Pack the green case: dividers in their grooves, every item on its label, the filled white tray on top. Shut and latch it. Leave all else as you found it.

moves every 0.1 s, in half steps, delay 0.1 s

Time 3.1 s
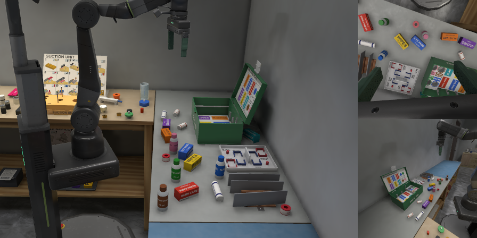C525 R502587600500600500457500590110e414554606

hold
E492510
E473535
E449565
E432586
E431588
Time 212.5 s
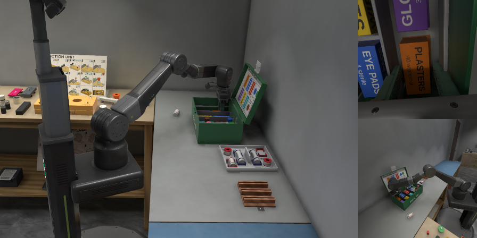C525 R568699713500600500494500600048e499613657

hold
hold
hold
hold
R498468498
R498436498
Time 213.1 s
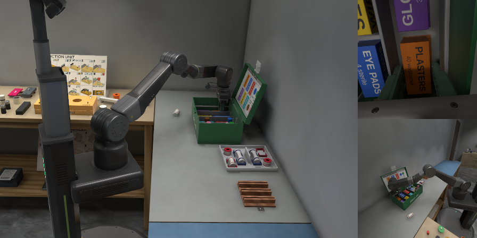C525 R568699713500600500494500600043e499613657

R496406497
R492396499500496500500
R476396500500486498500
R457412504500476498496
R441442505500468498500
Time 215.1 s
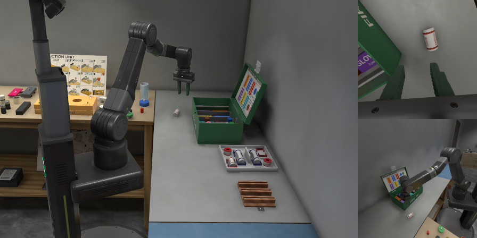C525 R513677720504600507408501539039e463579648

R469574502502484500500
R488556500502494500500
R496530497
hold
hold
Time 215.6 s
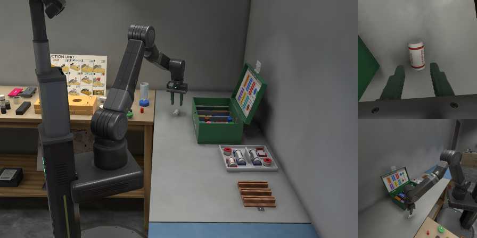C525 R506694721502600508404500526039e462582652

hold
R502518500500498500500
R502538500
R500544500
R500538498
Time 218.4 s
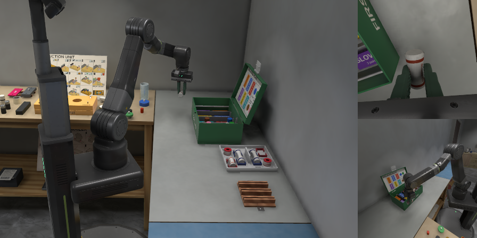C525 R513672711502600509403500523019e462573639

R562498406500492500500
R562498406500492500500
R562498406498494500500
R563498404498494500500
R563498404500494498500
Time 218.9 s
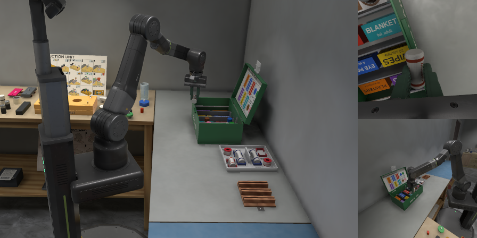C525 R532671684501600509401500516019e470568625

R563498404500494498500
R562498406500492500500
R562500406498492500500
R562498406498494500500
R562498406500494500500
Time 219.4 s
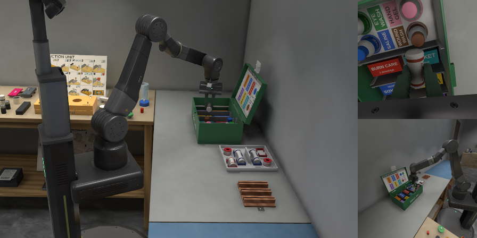C525 R547671662500600509400500509019e476567618

R562498406500494498500
R562500406498494498500
R564504408498492500500
R567512413500492500500
R569524417500494500500
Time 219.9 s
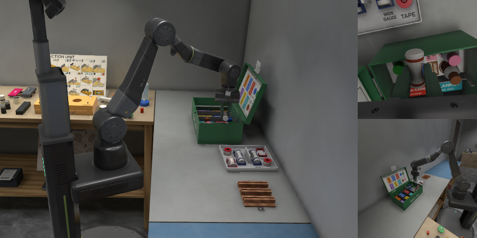C525 R565672637500600509400500503019e486570609

R570536423498494500500
R572548434498494498500
R573558442500494498500
R576564453500494500500
R580564467500496500500
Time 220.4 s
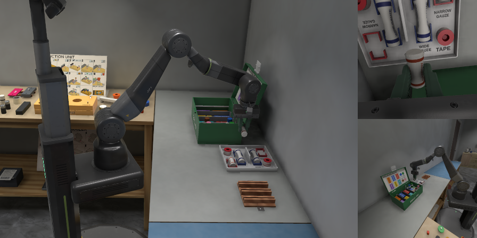C525 R584683617499600509400500497019e503580604

R584554494500496498500
R583542516
R561534525
R531526521
R510512512
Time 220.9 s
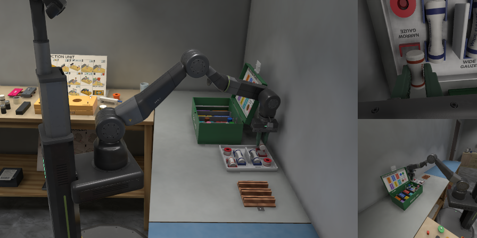C525 R606698617499600509400499494019e522601606

hold
hold
hold
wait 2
R497498504
hold
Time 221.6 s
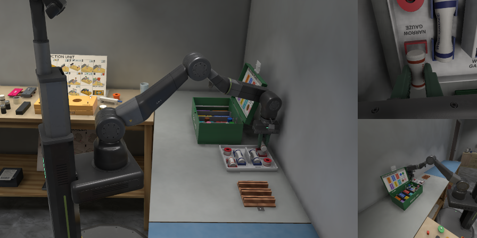C525 R607699618499600509400500494019e523602607

hold
hold
R496508499
R496516499
R498520500
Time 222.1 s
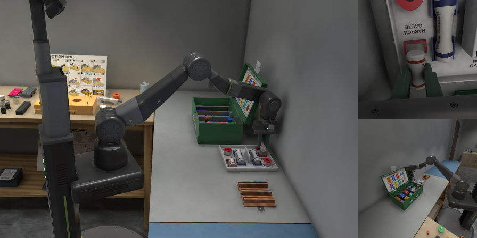C525 R607700618499600509400500494019e523602607

R498518500
R496518499
R498518500500500500510
hold
R498502500
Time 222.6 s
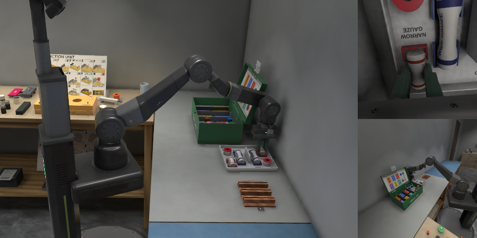C525 R607705618499600509400500494021e524604607

hold
hold
hold
R498472500
R498444500
R491418495498500500500
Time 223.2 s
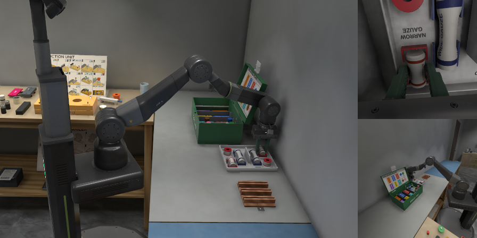C525 R607703618499600509400500494029e524604607

R480408487496500499487
R461410474494500499500
R443424459494500501500
R429446449492500501500
R425468447490500501500
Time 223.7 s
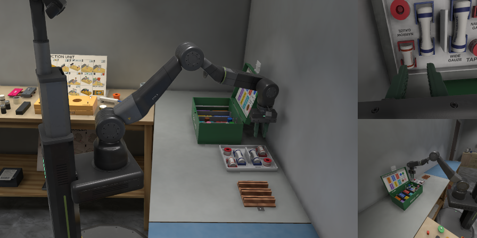C525 R599682613500600506400500494029e513589604

R443494459
R467512477496500499500
R487514490
hold
hold
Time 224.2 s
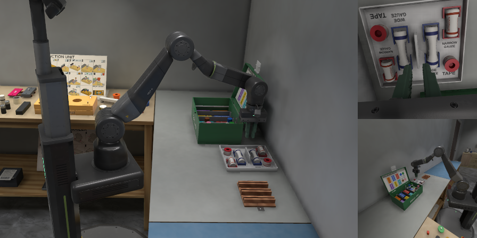C525 R587680604500600500400500494016e504580600

hold
R498520500
R498546500
R498564500
R500566500
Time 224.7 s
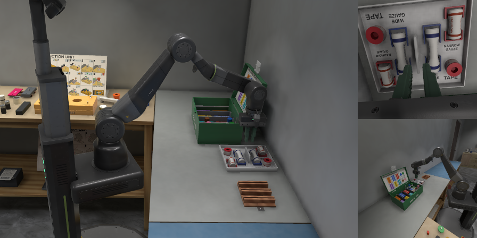C525 R588688604500600500400500494016e507583601

R498560498
R498548500
R498538500
R498530500
R498518500
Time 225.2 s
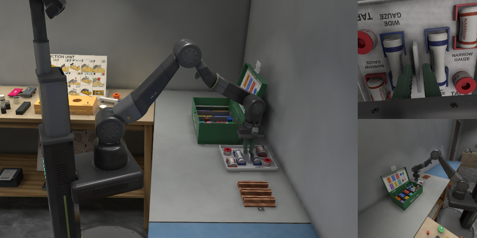C525 R588701603500600500400500494016e513588602

hold
hold
R498498500500500500484
hold
hold
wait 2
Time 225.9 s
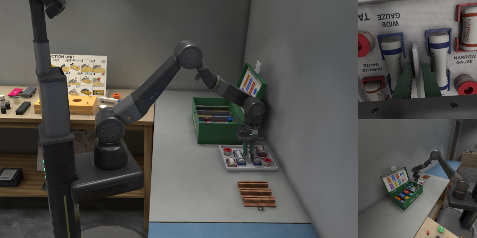C525 R588702603500600500400500494014e513589602

hold
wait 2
R498470502
R498442502
R498416500
R498408500
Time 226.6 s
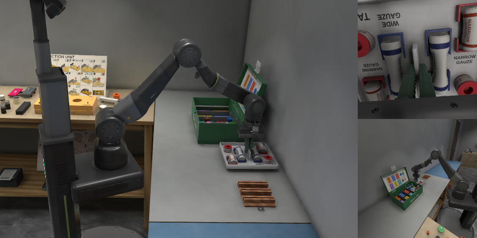C525 R587695603500600500400500494005e509584601

R498404500
R498406500
R500404500
R498406500
R498406502
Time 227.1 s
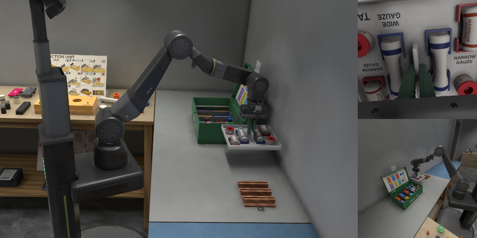C525 R588670603500600500400500494005e501577599

R498406502
R498406500
R498406500
R498406500
R498408502
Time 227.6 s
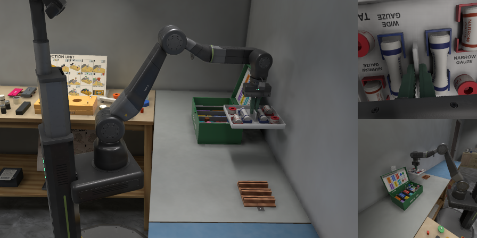C525 R588648603500600500400500494005e496573598

R496408501
R493408505500502500500
R483412518500510500500
R473422530500518500500
R464444541500524500500
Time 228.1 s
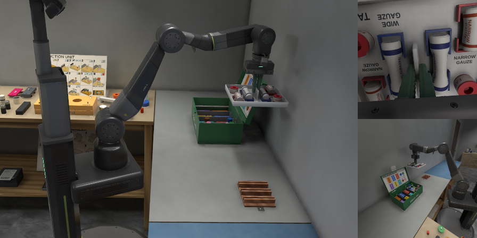C525 R585622606500600500400500499005e493571599

R459468548500528500500
R458484552500530500500
R460494555500530500500
R464498555500530500500
R466498556500530500500
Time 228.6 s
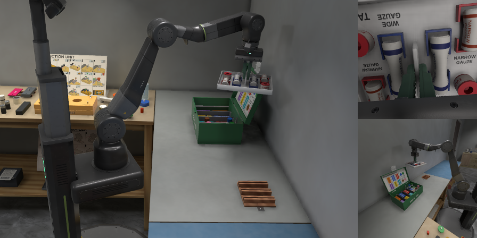C525 R576616619500600500403500526005e484567603

R469496558500530500500
R473496559500530500500
R477498561500530500500
R479496562502530500500
R481496562502530500500
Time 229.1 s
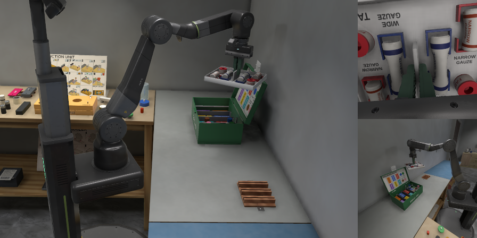C525 R569616634500600499413500550005e481566607

R483496562500530500500
R484498564500530500500
R484498564500530500500
R484496564500530500500
R484496564500530500500
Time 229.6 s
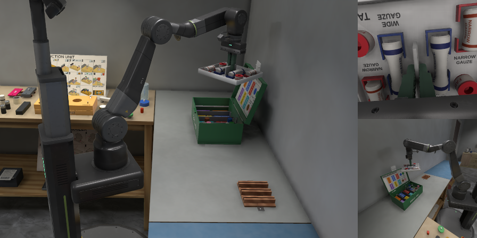C525 R565616651500600500431500572005e481568614

R484498564502530500500
R485498562502530498500
R485496562500532498500
R484496564500530500500
R484498564502530500500
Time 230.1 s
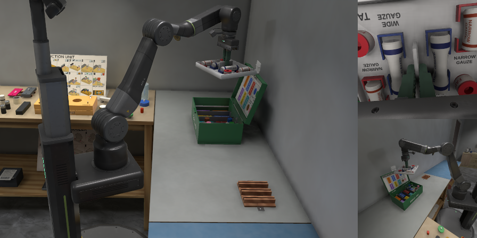C525 R561616668500600500455500589005e482572623

R485500562502530500500
R485508562500530500500
R485520562500530500500
R488542557500528500500
R489560547502522500500
